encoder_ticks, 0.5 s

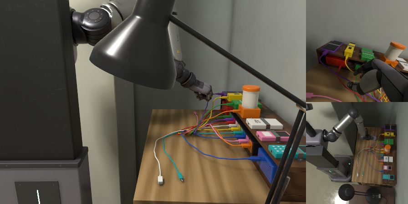R joints 136 42 -57 125 -8 50 74, 212 -556 113, 54 -20 -82, -34 -94 0, 11, tips 13 23 104, 13 56 105, 6 37 62, -8 34 55. Torso joints 829. Base. Camera -808 -349 392, 96 1 -28, 0 -100 -1
3594,2525,1402,3473,1959,2615,2886,11,13,23,104,13,56,105,6,37,62,-8,34,55,829,0,0,2048

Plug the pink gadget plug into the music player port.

3454,2593,1635,3285,1915,2591,2767,11,13,23,104,13,55,105,5,37,62,-8,34,56,829,0,0,2048
